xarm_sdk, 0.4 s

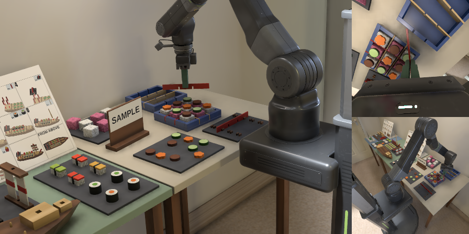R 592 -129 102, -1 0 -100, 60 -80 -1, 3. Base. Camera -763 1358 800, 64 -67 -38, -74 -67 -6
arm.set_servo_cartesian([592.3, -128.6, 102.1, -179.5, 0.3, 37.0])
arm.set_gripper_position(21)
base.move(0.0, 0.0, 0.0)

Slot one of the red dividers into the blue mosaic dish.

arm.set_servo_cartesian([697.3, -142.9, 84.6, -180.1, -0.1, 10.5])
arm.set_gripper_position(0)
base.move(0.0, 0.1, 0.0)
